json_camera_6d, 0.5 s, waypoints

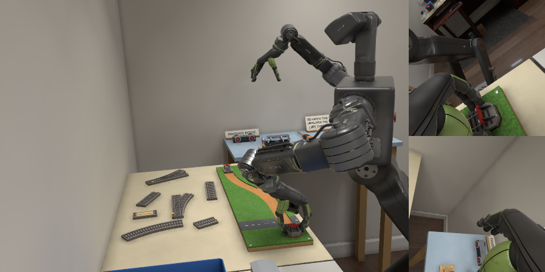R 279 -258 1775, 7 97 25, -91 -4 41, 96, tips 15 -12 123, 21 106 124, 4 106 125, -13 107 122, -28 104 102. L 250 256 1101, 7 96 25, -99 10 -11, 33, tips 15 -20 124, 24 -68 125, 7 -69 125, -10 -43 55, -22 -42 51. Base. Camera 572, -7 -97 -25
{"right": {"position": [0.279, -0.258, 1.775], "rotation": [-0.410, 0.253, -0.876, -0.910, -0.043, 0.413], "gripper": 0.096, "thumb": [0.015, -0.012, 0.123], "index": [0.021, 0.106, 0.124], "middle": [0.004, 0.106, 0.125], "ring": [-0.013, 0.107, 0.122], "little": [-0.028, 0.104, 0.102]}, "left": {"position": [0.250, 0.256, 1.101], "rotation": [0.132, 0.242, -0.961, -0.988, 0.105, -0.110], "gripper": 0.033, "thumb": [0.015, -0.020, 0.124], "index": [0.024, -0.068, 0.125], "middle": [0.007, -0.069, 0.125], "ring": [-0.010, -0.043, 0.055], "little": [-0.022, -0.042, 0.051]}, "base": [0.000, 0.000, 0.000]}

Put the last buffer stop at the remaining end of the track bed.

{"right": {"position": [0.278, -0.258, 1.776], "rotation": [-0.410, 0.252, -0.876, -0.910, -0.043, 0.413], "gripper": 0.096, "thumb": [0.015, -0.012, 0.123], "index": [0.021, 0.106, 0.124], "middle": [0.004, 0.106, 0.125], "ring": [-0.013, 0.107, 0.122], "little": [-0.028, 0.104, 0.102]}, "left": {"position": [0.250, 0.258, 1.101], "rotation": [0.131, 0.242, -0.961, -0.988, 0.106, -0.108], "gripper": 0.042, "thumb": [0.015, -0.015, 0.125], "index": [0.024, -0.074, 0.126], "middle": [0.006, -0.075, 0.125], "ring": [-0.011, -0.044, 0.055], "little": [-0.021, -0.042, 0.051]}, "base": [0.000, 0.000, 0.000]}
